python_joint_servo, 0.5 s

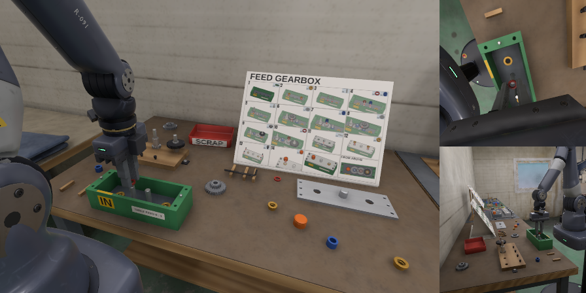R joints -7 18 125 0 36 96, 320 32 80, 0 0 -100, 100 1 0, 19. Torso joints 542. Base. Camera -19 -273 394, 85 24 -48, 28 -96 2
arm.servo_j([-0.120, 0.322, 2.183, 0.000, 0.636, 1.682])
arm.gripper.move(0.019)
torso.move(0.542)
base.move(0.000, 0.000, 0.000)

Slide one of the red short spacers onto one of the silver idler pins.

arm.servo_j([-0.120, 0.455, 2.204, 0.000, 0.481, 1.682])
arm.gripper.move(0.001)
